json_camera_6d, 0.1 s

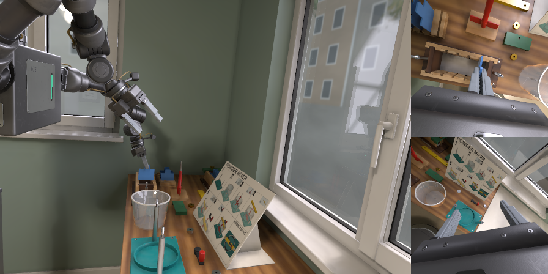R -184 -41 859, 59 71 38, 77 -34 -55, 90. L -307 153 1407, 29 93 25, 26 17 -95, 3. Base. Camera 580, 10 -98 -16
{"right": {"position": [-0.184, -0.041, 0.859], "rotation": [0.260, -0.613, 0.746, 0.765, -0.340, -0.546], "gripper": 0.090}, "left": {"position": [-0.307, 0.153, 1.407], "rotation": [0.922, -0.338, 0.190, 0.260, 0.174, -0.950], "gripper": 0.003}, "base": [0.000, 0.000, 0.000]}

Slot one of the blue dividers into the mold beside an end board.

{"right": {"position": [-0.184, -0.041, 0.859], "rotation": [0.260, -0.613, 0.746, 0.765, -0.340, -0.546], "gripper": 0.090}, "left": {"position": [-0.307, 0.156, 1.407], "rotation": [0.922, -0.338, 0.190, 0.260, 0.174, -0.950], "gripper": 0.000}, "base": [0.000, 0.000, 0.000]}
